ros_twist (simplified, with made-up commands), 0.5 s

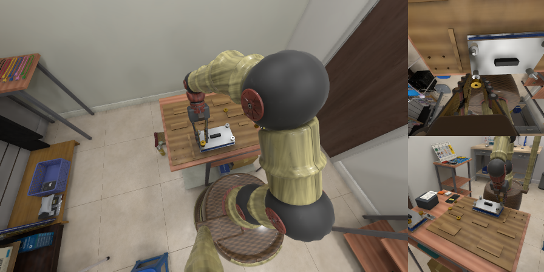R 358 117 108, -48 -1 -88, 4 -100 -2, 25. Camera 39 179 756, 46 -10 -88, -21 -98 0

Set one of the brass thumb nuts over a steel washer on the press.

twist: {linear: {x: 0.000, y: 0.001, z: -0.009}, angular: {x: 0.00, y: 0.00, z: 0.00}}
gripper: {position: 0.019}
